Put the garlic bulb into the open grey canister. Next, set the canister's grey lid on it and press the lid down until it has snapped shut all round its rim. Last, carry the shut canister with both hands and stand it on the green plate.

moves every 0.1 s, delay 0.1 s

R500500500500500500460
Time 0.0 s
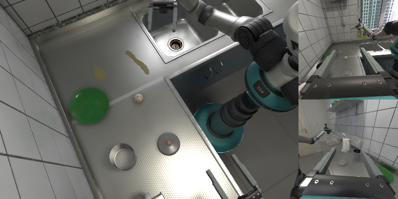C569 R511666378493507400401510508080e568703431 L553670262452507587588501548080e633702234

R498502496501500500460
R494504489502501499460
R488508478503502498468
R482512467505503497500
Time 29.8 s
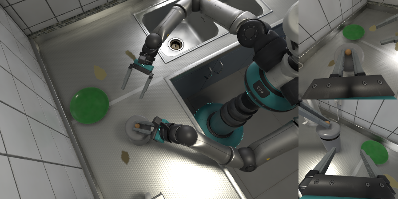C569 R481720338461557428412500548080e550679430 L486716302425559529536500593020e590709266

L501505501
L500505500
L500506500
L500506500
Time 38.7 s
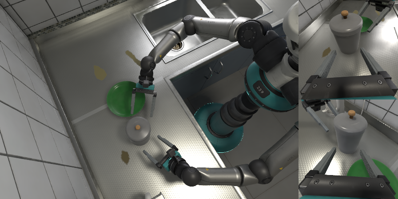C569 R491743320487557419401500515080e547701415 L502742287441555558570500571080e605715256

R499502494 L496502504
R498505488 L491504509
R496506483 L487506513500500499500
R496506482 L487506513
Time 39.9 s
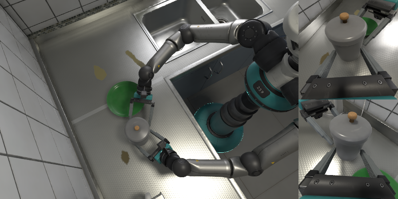C569 R489746309487558420401500516080e543705406 L493744294440556557569501572080e597714263

L499500513
R505499489
R505495489 L499495513
R505488489 L499488513
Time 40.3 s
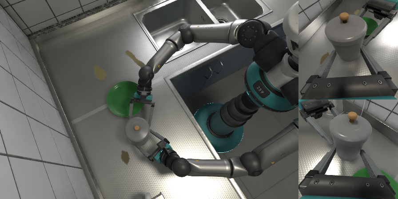C569 R489746309486558420401500517080e543705406 L493744294440556557569501573080e597714263

R505478490 L498478514
R504472493 L498473517502502501500
R501473501498498500500 L495473526
R498478511 L491478535502501501500
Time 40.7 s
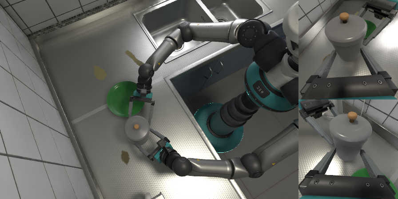C569 R488739310486559420401500517080e542702407 L493737295440557556569501573080e596712261

R495486521497497500500 L488486546
R493494527497497499500 L486494552502501501500
R492499530498496499500 L485499554502500501500
R492499530 L485499554
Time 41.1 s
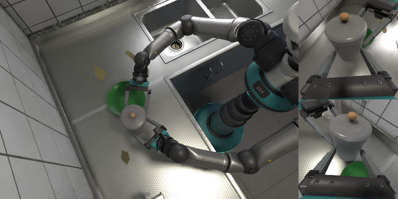C569 R484734322487559420401499515080e543698413 L489732307439557555568500574080e592710266

R493499530497496499500 L485499554501501501500
R493499530497496499500 L485499554501500501500e483496536
R493499530498496499500 L485498554
R494500529498496499500 L485499553502500502500
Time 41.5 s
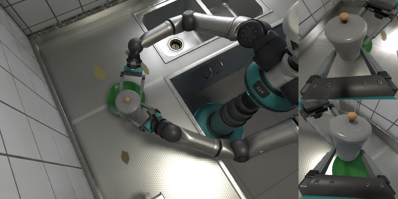C569 R477734339489558420401499513080e545695417 L483733325438557554566500575080e585709277

R495501524497496499500 L486500548502500502500
R497503517 L489502541
R501506505498496499500 L492504529
R505508495498496499500 L495506520
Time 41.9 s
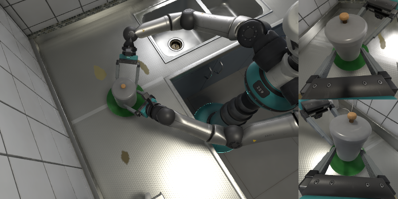C569 R472736355490558420401499512080e544694417 L478735340438557553565500576080e580706288

R507506490 L498504514
L498499512501501502500
L498496512
hold
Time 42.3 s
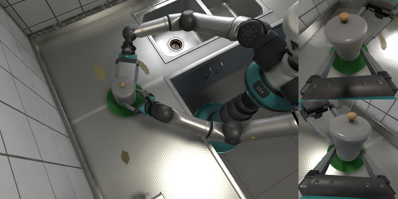C569 R471738357489559420401498512080e544695416 L477737342437557553565500576080e580706290

R507499488
R507502488 L498500511
R507506489 L499503511
R507508489 L499505510
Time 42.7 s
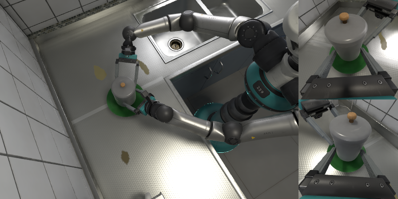C569 R471739357489559420401498512080e544695416 L477738342437557553565500576080e580706291

R507507490 L499505510
R506506490 L499504510
R506505490 L499503510
R506504490 L499501509
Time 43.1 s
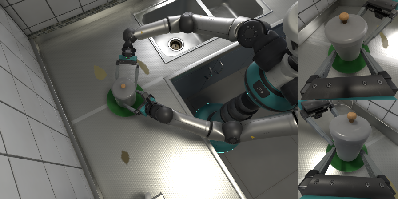C569 R471742357490559420401499512080e544697414 L477741342437557553564500576080e580707291

R507504490 L499501509
L499500509501501501500
L499500509
R506502489
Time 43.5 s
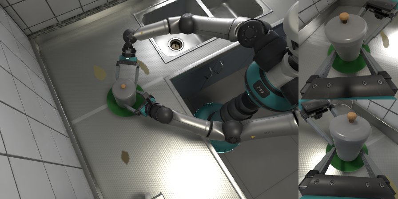C569 R471743357490558419401499512080e543697414 L477742342437556553565501576080e580707292

hold
hold
R505502493 L501500505
R504502498 L503499501
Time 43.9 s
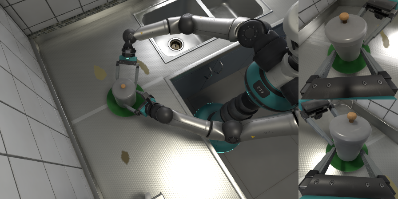C569 R471744357490558419401499512080e543697413 L477742342437556553564501576080e580707292

R504501507 L507498497
R503497517 L511497491
R502487524 L517496484
R503477523500501499500 L522494480
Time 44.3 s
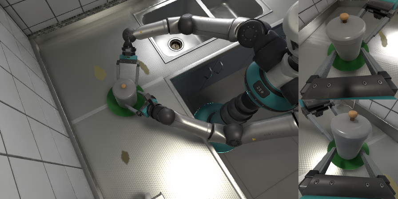C569 R472744360492557418400500509080e543697413 L480742341437556554565500576080e583710288

R504471514503507497500 L527489476
R505470503505512495500 L529485472e524515471
R505471495506515494500 L525479467
R505474492506516493500 L517474464500501499500
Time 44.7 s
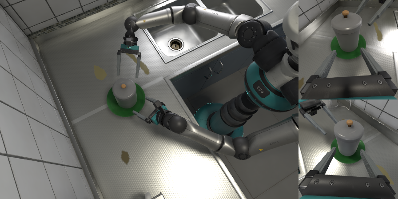C569 R474733366487561422402503518080e548690424 L491737331437556554565500576080e592716276

R506477491506516493500 L508471463
R506478492506517494500 L503469462499501499500
R508482492506517494500 L502470465
R510489492506517494500 L502473469
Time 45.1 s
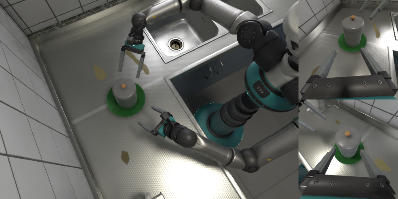C569 R476722363476570432410509542080e552678432 L496725315438557554565500576080e595713265

R513497493506517494500 L501480476500501499500
R516504493506517495500 L500487484
R519513494505517496500 L500494492
R521519493505518496500
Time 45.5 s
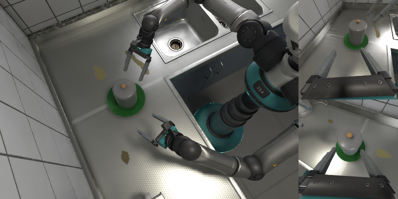C569 R482721359466578447424511564080e554672434 L496716304439557554566500575080e595708259

R520525494505518496500
R518529494505518497500
R516534494505519498500
R513537494505519499500
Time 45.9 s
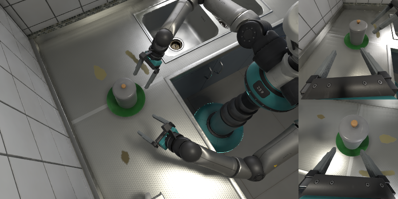C569 R491731357459583463443508582080e554674434 L496716304439558554566500575080e595708258

R511540495504518500500
R510538496504518501500
R509531497503514501500
R506521498502510500500
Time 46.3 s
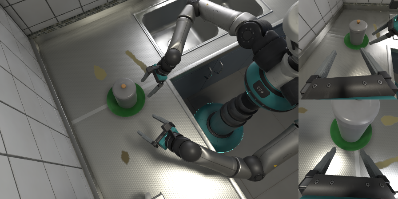C569 R496747355452585481467502594080e551688428 L496716304439558554566500575080e595708258

R503511499
R501504500501502500500
hold
hold
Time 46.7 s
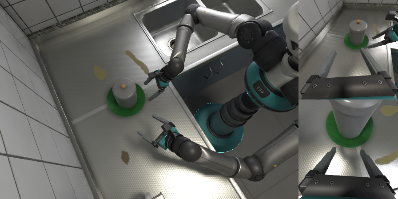C569 R498753354450586487476500597080e551694424 L496716304439558554566500575080e595708258

R499507500
R499515500
R498519499
R496518499
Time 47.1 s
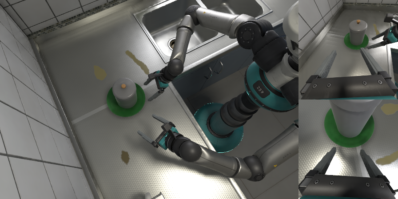C569 R498756354450586488476500597080e551696424 L496716304439558554566500575080e595708258

R492512498
R488506497e495502494
R481501496499501501500
R475500496499501503500
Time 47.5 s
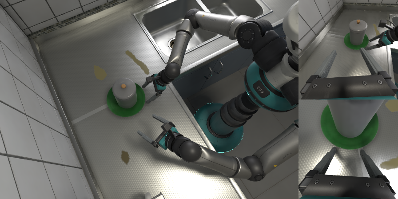C569 R495762353450586488475500597080e551698422 L496716304439558554566500575080e595708258

R471499496499500504500
R468499495499500504500
R467498494499500504500
R467498494499500505500
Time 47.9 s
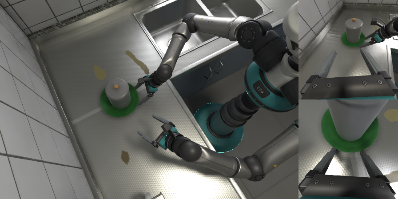C569 R483762351446583487476500597080e548701417 L496716304439558554566500575080e595708258

R467498494498500505500
R468499494498500505500
R468498494499500504500
R468499494499500504500
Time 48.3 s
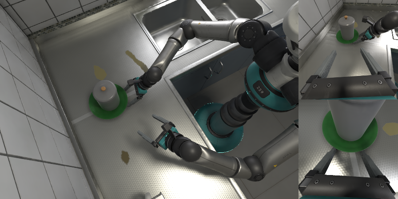C569 R469761348441579485476500597080e545704410 L496716304439558554566500575080e595708258

R468499495499500505500
R469499495499500505500
R474499495
R480499496500500503500
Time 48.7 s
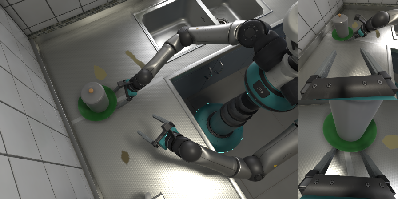C569 R455761346436575484476500597080e541705401 L496716304439558554566500575080e595708258

R489499498
hold
hold
hold
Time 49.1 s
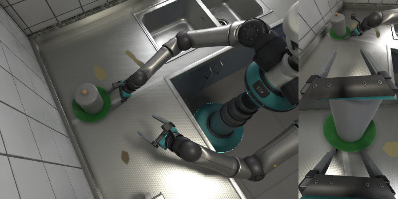C569 R449761345434574484476500597080e540705397 L496716304439558554566500575080e595708258

R506498502
R513497504
R521495506
R525491506
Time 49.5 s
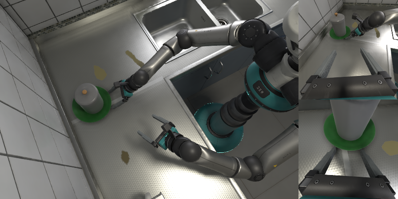C569 R452760345434573484476500597080e541705400 L496716304439558554566500575080e595708258

R525481506
R523472505
R521467505
R518467504
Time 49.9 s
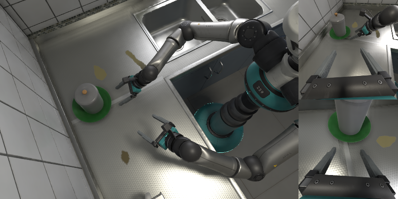C569 R462753348434573484476500597080e544702410 L496716304439558554566500575080e595708258

R513474503e500485513
R509483502
R505492501
hold
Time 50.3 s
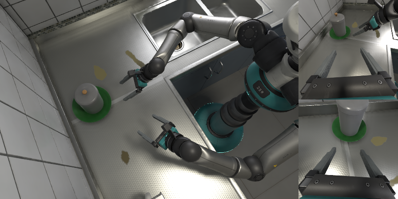C569 R468742349434574484476500597080e544696416 L496716304439558554566500575080e595708258

hold
hold
hold
hold
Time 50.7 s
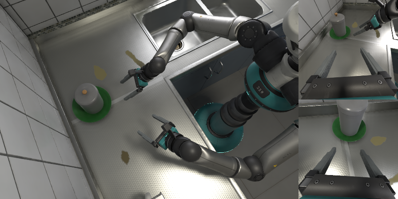C569 R469741350434574484476500597080e544696416 L496716304439558554566500575080e595708258

hold
hold
hold
hold
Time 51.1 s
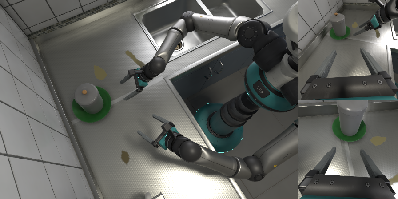C569 R469741350434574484476500597080e544696416 L496716304439558554566500575080e595708258

done
